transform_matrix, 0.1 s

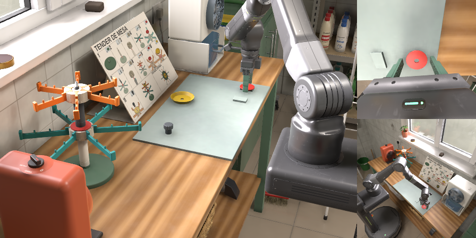R 371 -497 29, 0 0 -100, 6 -100 0, 72. Base. Camera 2 1255 859, 31 -82 -49, -94 -35 1
matrix: 0.998 0.059 -0.001 0.371 0.059 -0.998 -0.005 -0.497 -0.001 0.004 -1.000 0.029; gripper: 0.072
base: 0.000 0.000 0.000

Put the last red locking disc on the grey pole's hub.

matrix: 0.998 0.059 -0.001 0.372 0.059 -0.998 -0.005 -0.497 -0.001 0.005 -1.000 0.029; gripper: 0.032
